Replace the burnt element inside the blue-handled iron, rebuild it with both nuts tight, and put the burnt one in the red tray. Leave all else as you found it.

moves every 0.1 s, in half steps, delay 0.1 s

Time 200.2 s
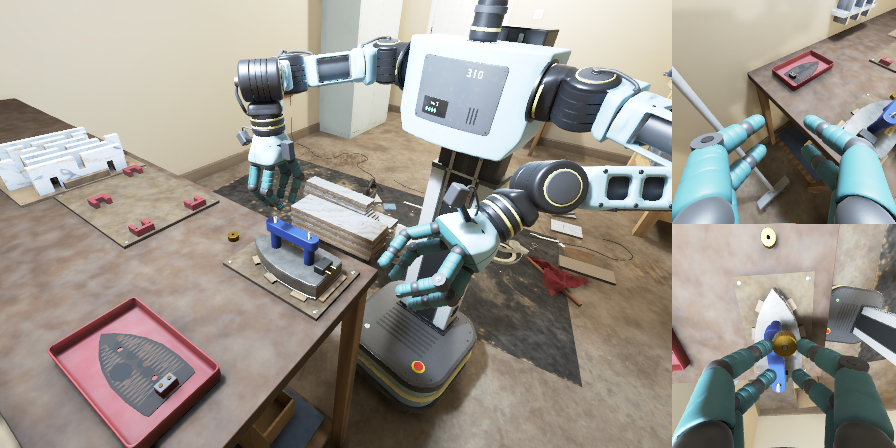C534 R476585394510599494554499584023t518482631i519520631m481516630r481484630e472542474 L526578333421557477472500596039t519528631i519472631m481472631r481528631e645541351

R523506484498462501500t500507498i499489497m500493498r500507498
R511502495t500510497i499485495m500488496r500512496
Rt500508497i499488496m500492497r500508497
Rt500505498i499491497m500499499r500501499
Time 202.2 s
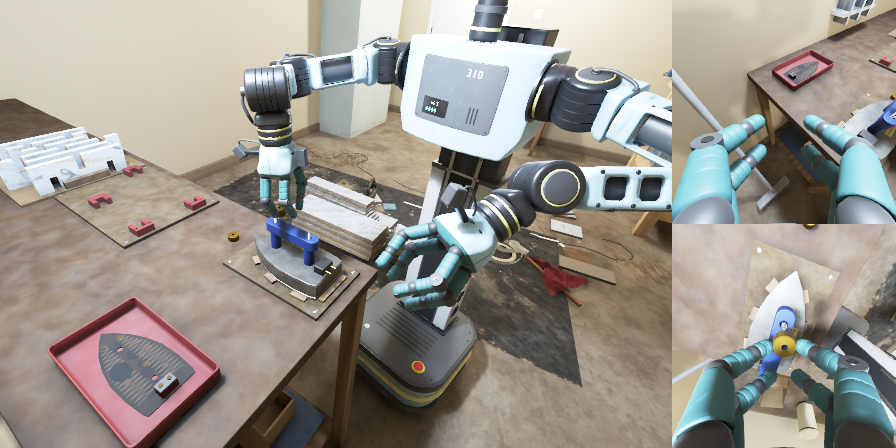C534 R479587391511599497528500596021t518482631i519519631m481514629r481486629e474542469 L525579333421557477472500596039t519528631i519472631m481472631r481528631e645542350

R495510503t500506498i499490497m500499500r500501500
R500514503t500504499i499492498m500504502r500496502
R502514503t500503499i499494498m500506502r500494502
R501512504t500502500i499495499m500506502r500494502
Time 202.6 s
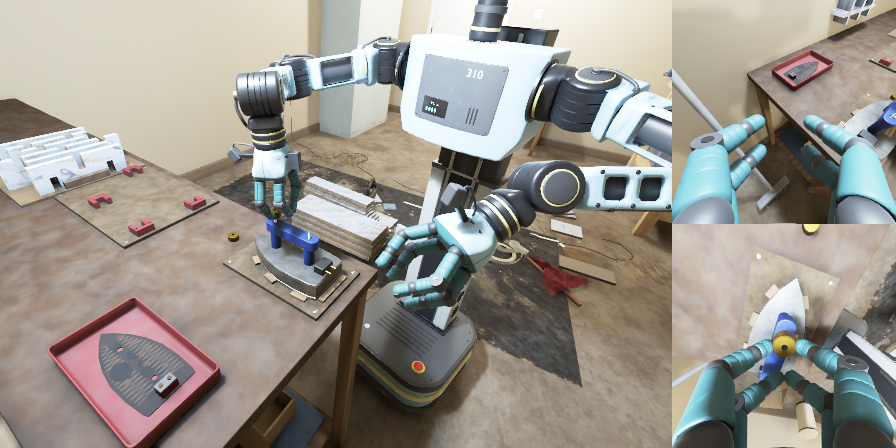C534 R477589391512599497528499596021t518482631i519519631m481508628r481492628e474543469 L525579333421557477472500596039t519528631i519472631m481472631r481528631e645542350

R500508503i499496499m500505502r500495502
R500504503t500502500i499497499m500504501r500496501
Ri499498499m500503501r500497501
Ri499497499
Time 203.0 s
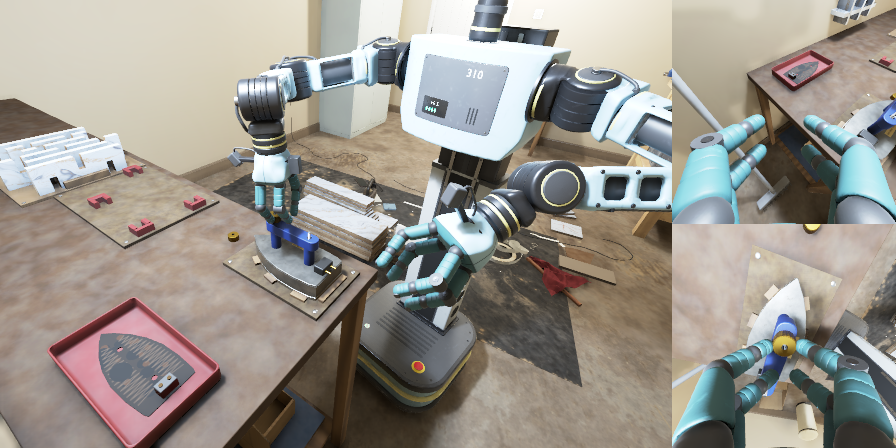C534 R477591391512599497528499596022t518482631i519520631m481514630r481486630e474544469 L525579333421557477472500596039t519528631i519472631m481472631r481528631e645542350

Rt500501499i499497499m500502500r500498500
Ri499498499
R500498503500510500500t500504499i499492498m500496499r500504499
R498498501498526501500t500512496i499482493m500485494r500515494
R496498498498556501500t500521490i499468484m500472485r500528485e496494508
R493498493500592500500t500526487i499462477m500469480r500531480
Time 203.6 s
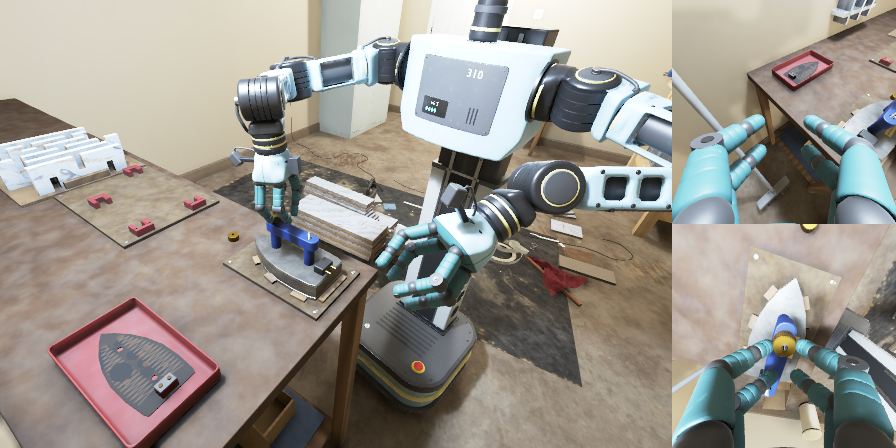C534 R477591391511599497533499594020t518482631i519519631m481512629r481488629e474544469 L525579333421557477472500596039t519528631i519472631m481472631r481528631e645542350

R489498491500622500500t500521490i499468483m500482489r500518489
R484498492500638500500t500518493i499472487m500487493r500513493
R484498494498644501500t501515494i499476489m500490495r500510495
R482498498498644501500t501513495i499478491m500493497r500508496
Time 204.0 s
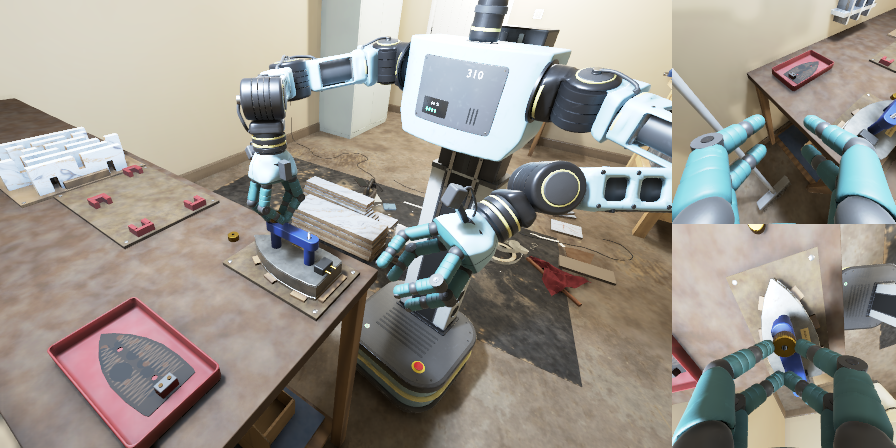C534 R475591389507599491582500557019t518483630i519518630m481505626r481495626e473544471 L525579333421557477472500596039t519528631i519472631m481472631r481528631e645542350

R481498501498644501500t500512496i499481493m500495498r500506498e500500500
R480498507500644500500t500510496i499483493m500496498r500504498e502500496
R481498511500644500500t500509497i499484494m500498499r500503499e503498493
R483500514500642500500t500508497i499486495m500499499r500501499e504502492
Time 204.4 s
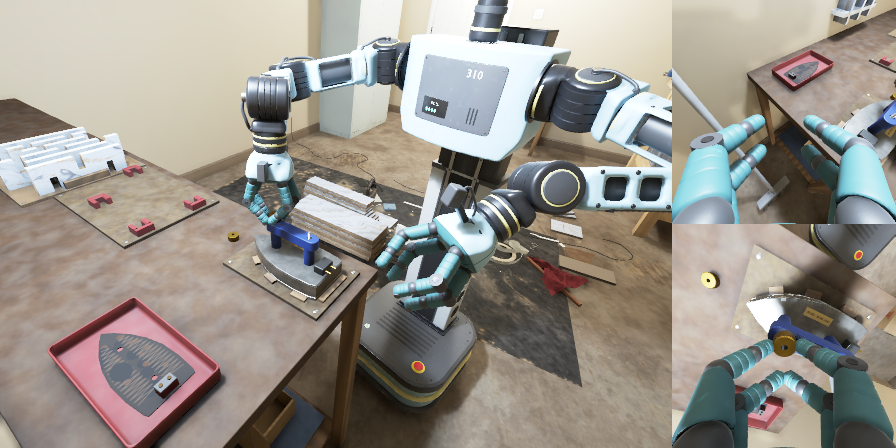C534 R471591388497599488597500475020t518483630i519519631m481506627r481494627e473544471 L525579333421558477472500596039t519528631i519472631m481472631r481528631e645542350

R486498518500642500500t500507498i499487496m500501500r500500499e505502489
R490498520500642500500i498488496r500499500e506504488
R492498520500644500500t500509497i498485494m500498499r500502499
R496500522501644502500t500511496i498482493m500495498r500505498
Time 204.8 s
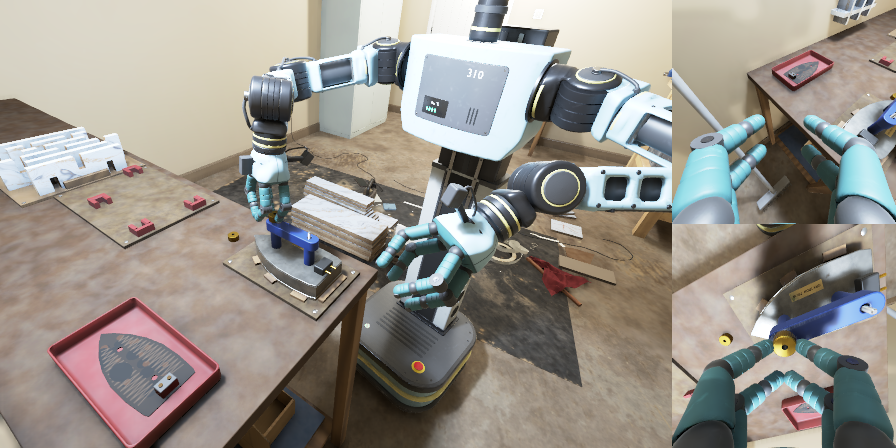C534 R468591391490599495545500411020t518483631i519519631m481508627r481493627e473545470 L525579333421557477472500596039t519528631i519472631m481472631r481528631e645542350

R501500522500644503500i498482493m500494498r500506498
R506500523501644502500i498482493
R510498520498642501500i498483493m500496498r500504498e508510487
R513500518500642500500t500510497i498485495m500497499r500503499e506502491
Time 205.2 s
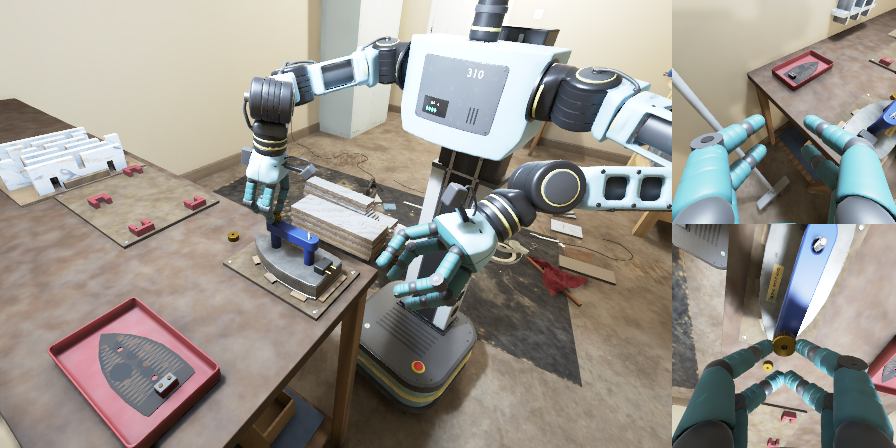C534 R468591394488599504472500404020t518483631i519518631m481506627r481494627e475547468 L525579333421557477472500596039t519528631i519472631m481472631r481528631e645541350

R516500516500642500500t500509497i498486495m500499499r500501499e503494493
R518500512500644500500t500508498i498487496e499484496
R519500509501644502500t500507498i498489496m500501500r500499500e500490497
R520498503501644502500i498489496e502496499
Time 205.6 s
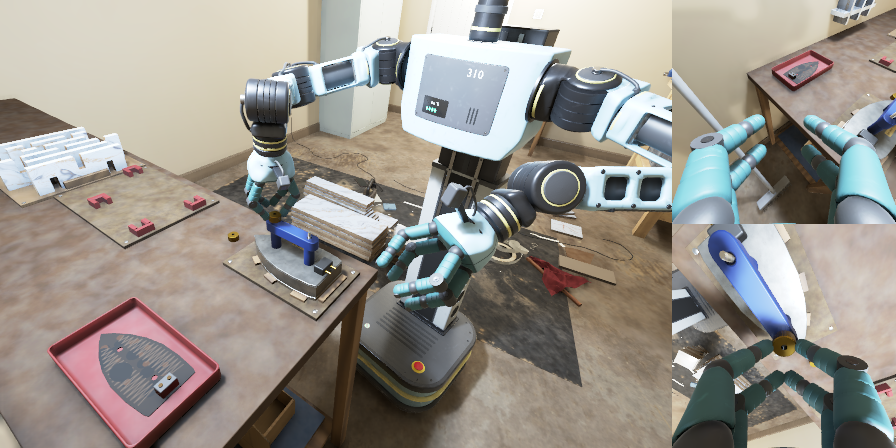C534 R471591397495599511410500457020t518482631i519518631m481507627r481493627e475547467 L525579333421557477472500596039t519528631i519472631m481472631r481528631e645542350

R519500499500644500500i498489496
R518500494500644500500t501510496i498487495m500498499r500503499
R516500491500644500500i498486495m500496499
R513500488500644500500i498485495r500504499
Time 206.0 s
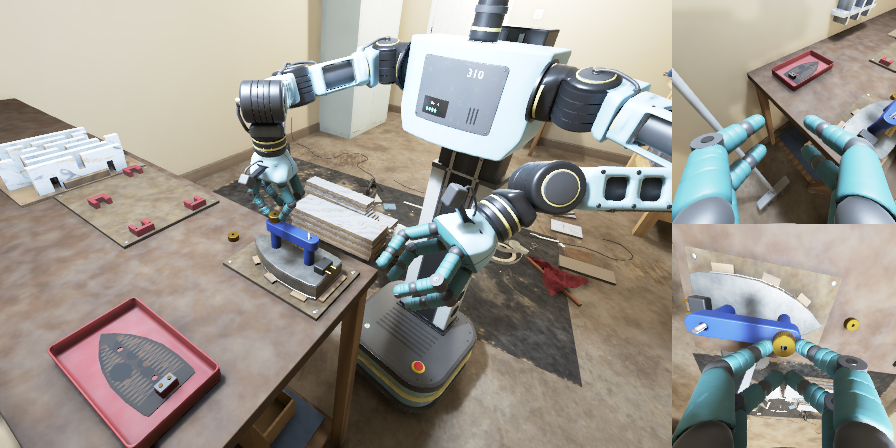C534 R475591396506599511413500550020t518482631i519518631m481508627r481493627e476547466 L525579333421557477472500596039t519528631i519472631m481472631r481528631e645542350

R509500491500618500500t500512496i498483494m500495498r500505498
R504500495500572500500i498482493m500494497r500506497
Rt500511496i498483493m500495497r500505497
Ri498485494m500496498r500503498
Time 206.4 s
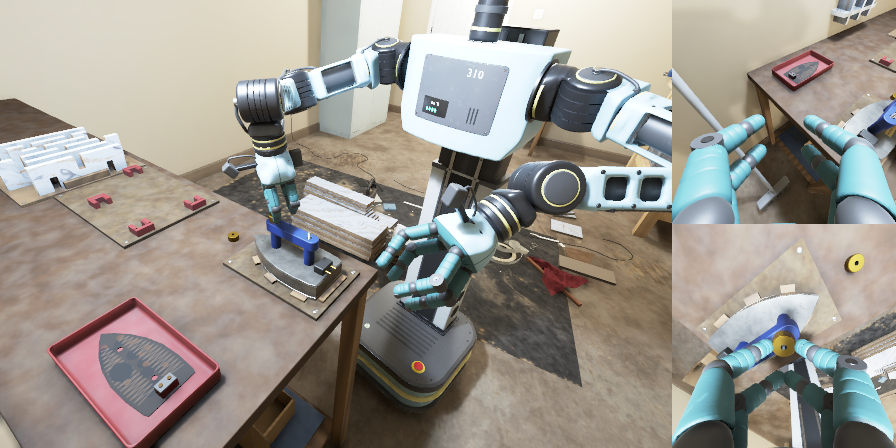C534 R477591394512599504467500594020t519482631i519518631m481506627r481494627e476550467 L525579333421557477472500596039t519528631i519472631m481472631r481528631e645542350

Rt500510497i498485495m500497499r500502499
Ri498485494r500504499
R501500504500498500500t500505498i499492497m500498499r500502499
R499500506500492500500t500500499i500500499m500500499r500501500
R499500508500472500500t500498500i500502500m500502500r500498500e499492498
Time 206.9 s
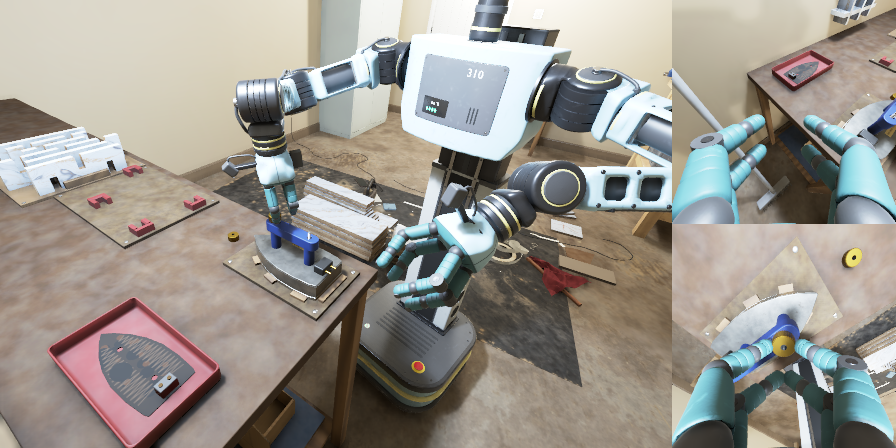C534 R477591394512599504469500595021t519482631i519518631m481507627r481493627e476551467 L525579333421557477472500596039t519528631i519472631m481472631r481528631e645542350

R495498511500446500500t500496500i500504500m500504500r500496500
R492498513498416501500t500495500i500506500m500509501r500490501
R490498514500390500500t500495501i500504501m500512503r500488503
R489500515500372500500t500498500m500511503r500489503
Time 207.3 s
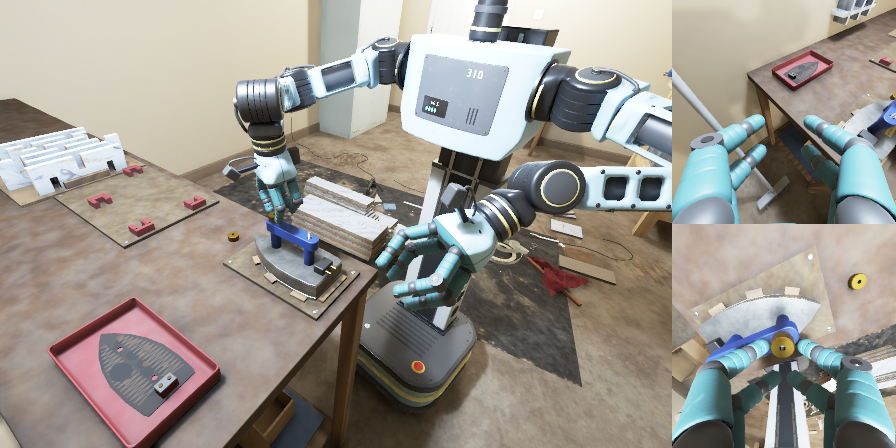C534 R476591395510599507445500584028t519477631i519522630m481511627r481489627e476549467 L525579333421557477472500596039t519528631i519472631m481472631r481528631e645542350

R485498513500364500500m500508502r500492502e498482494
R481498508500362500500t500501500m500505502r500495502e496476498
R481498504499362498500m500503501r500497501
R481498501500362500500m500502501r500498501
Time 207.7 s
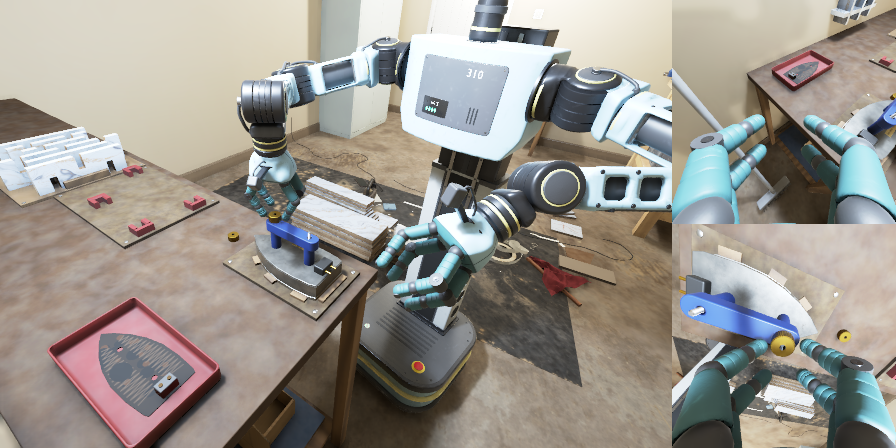C534 R473592397502599512402500521033t519475631i519524631m481522630r481478630e475546467 L525579333421557477472500596039t519528631i519472631m481472631r481528631e645542350

R483498497500362500500
R484498494500362500500r500499500
R486500490502362499500m500501500
R488500487500362500500e495486506
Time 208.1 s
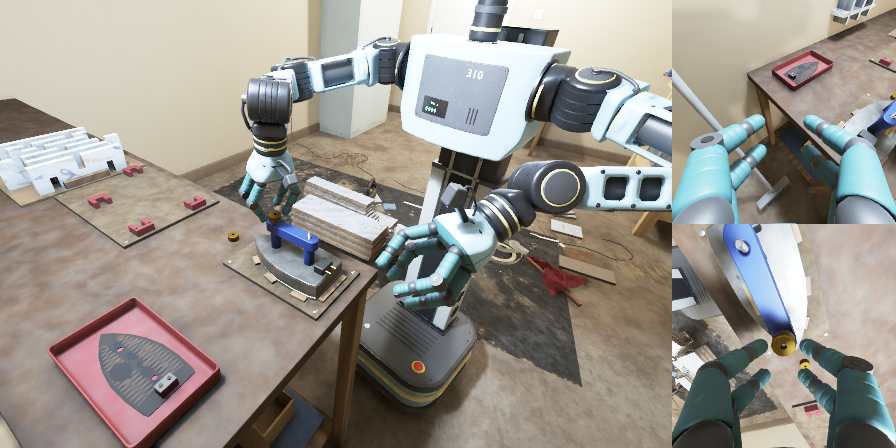C534 R470591396492599509425500434032t519476631i519524631m481523631r481477631e475544467 L525579333421557477472500596039t519528631i519472631m481472631r481528631e645542350

R491498484500362500500e494486509
R496498483499362498500e494490509
R501498484500362500500e495496511
R504500485500362500500e496496508
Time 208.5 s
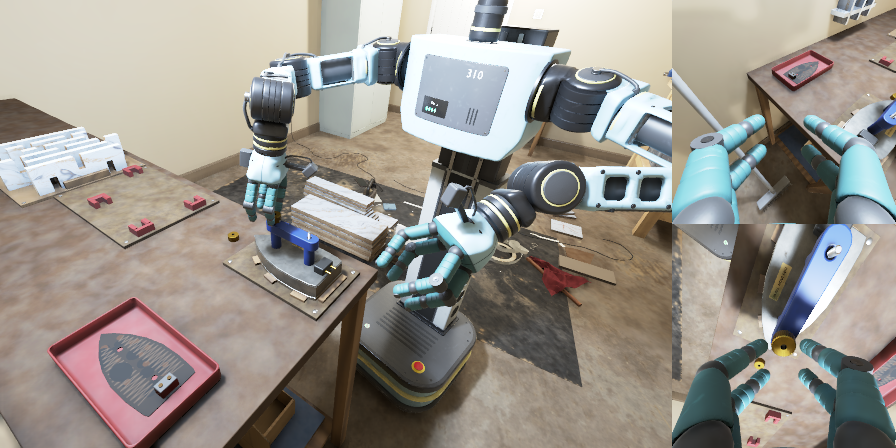C534 R468591393488599502487500401032t519476631i519524631m481524631r481476631e474542469 L525579333421557477472500596039t519528631i519472631m481472631r481528631e645542350

R507500485500362500500e496494508
R511500487500362500500
R513498488500362500500
R516498491500362500500
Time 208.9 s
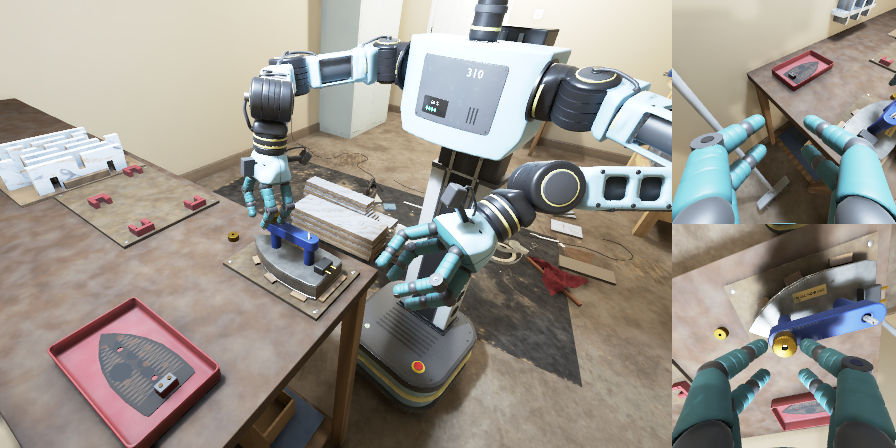C534 R469592390491599492571500430032t519476631i519524631m481524631r481476631e473541471 L525579333421557477472500596039t519528631i519472631m481472631r481528631e645541350

R518498494500362500500
R520498500499362498500
R521498505499360498500e499494496
R520500508500360500500
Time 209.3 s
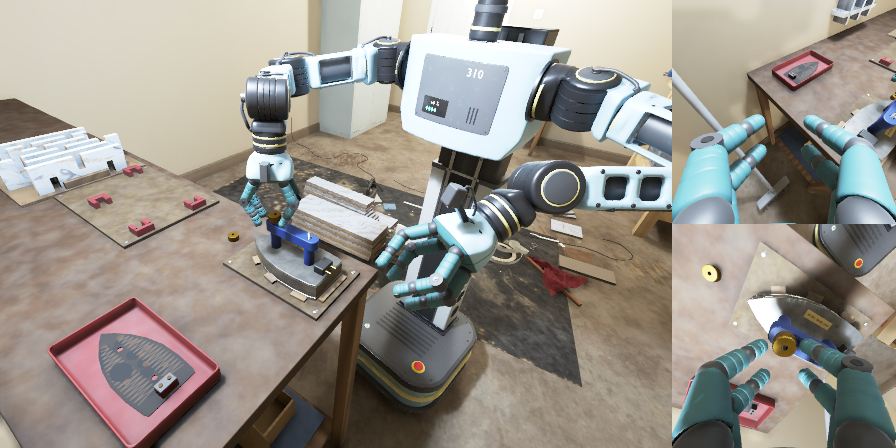C534 R473591388501599488600500505032t519476631i519524631m481524631r481476631e472542471 L525579333421557477472500596039t519528631i519472631m481472631r481528631e645541350

R518498512500362500500
R517498513500362500500
R513498518500362500500
R509500516500386500500
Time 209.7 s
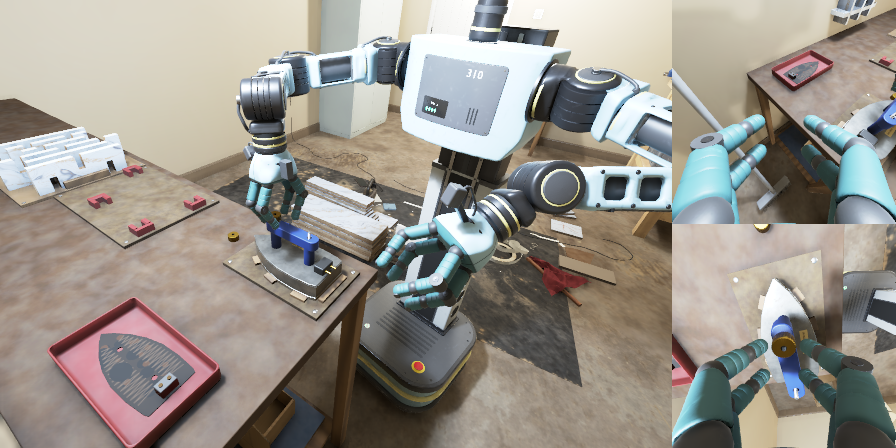C534 R476591390509599493564500577032t519476631i519524631m481524631r481476631e473541471 L525579333421557477472500596039t519528631i519472631m481472631r481528631e645542350

R505500511500430500500
hold
R502498503
hold
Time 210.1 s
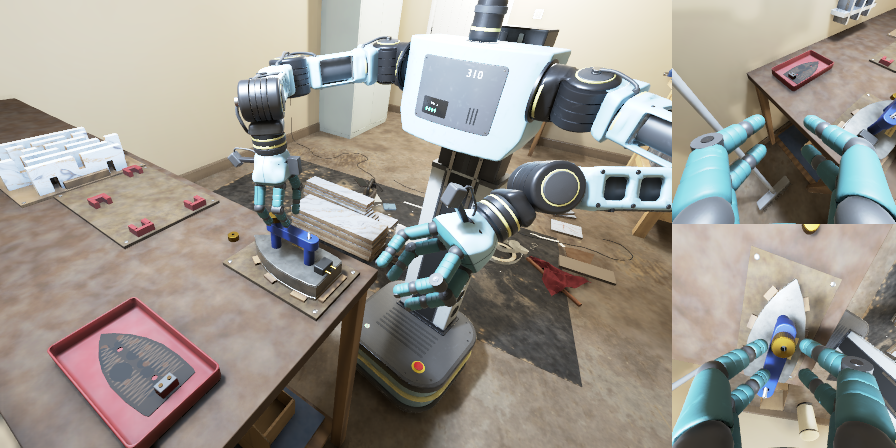C534 R477592391512599497528500596032t519476631i519524631m481524631r481476631e473542470 L525579333421557477472500596039t519528631i519472631m481472631r481528631e645542350

hold
Rt500505500i500494500m500495500r500505500
R501500502499502498500
R501500502499504498500t500505500i500494500m500495500r500505500
R500500500497512500500t500501500i500498500m500499500r500501500
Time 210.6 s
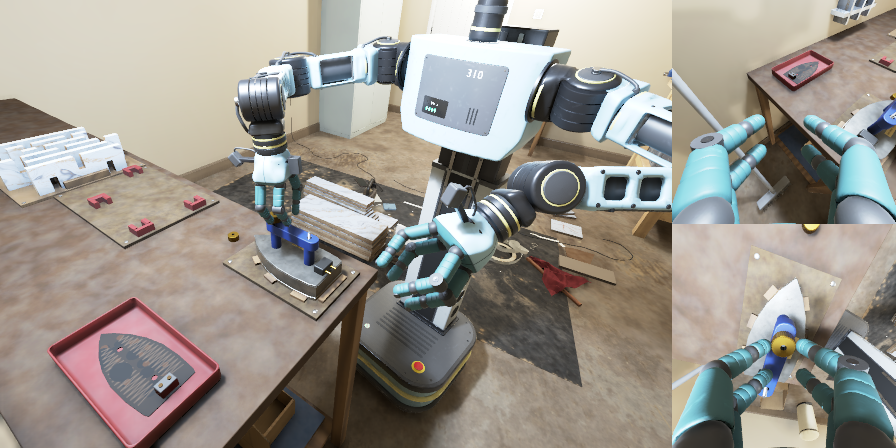C534 R477591391512599497528500596025t519479631i519520631m481521631r481479631e473542470 L525579333421557477472500596039t519528631i519472631m481472631r481528631e645542350

R499498498498538501500t500516494i500476489m500477490r500523490
R495498493500570500500t500529484i500458472m500459474r500541473e498494504
R491498491500602500500t500533480i500453463m500458467r500542467
R489498491500622500500t500528485i500459471m500474481r500526481
